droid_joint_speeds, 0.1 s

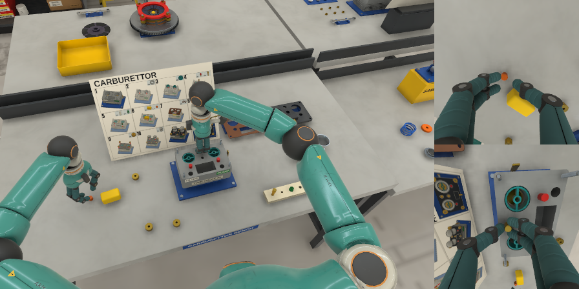R joints 115 31 -73 57 -84 95 50, 600 -24 120, -4 2 -100, -100 -2 4, 3, tips 0 -11 145, 12 9 147, -12 8 147. L joints 93 74 -70 82 -87 86 -19, 566 362 45, -1 1 -100, 68 -73 -1, 19, tips 0 19 145, 12 -17 146, -12 -18 146. Torso joints 413. Base. Camera 24 136 932, 56 -22 -80, -29 -96 6

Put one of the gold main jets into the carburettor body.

[0.00, 0.00, 0.00, 0.00, 0.00, 0.00, 0.00, 0.97, 0.000, -0.021, 0.000, 0.000, 0.031, 0.000, 0.000, 0.022, -0.010, 0.00, 0.00, 0.00, 0.00, 0.00, 0.00, 0.00, 0.85, 0.000, 0.000, 0.000, 0.000, 0.000, 0.000, 0.000, 0.000, 0.000, 0.000, 0.000, 0.000, 0.00]
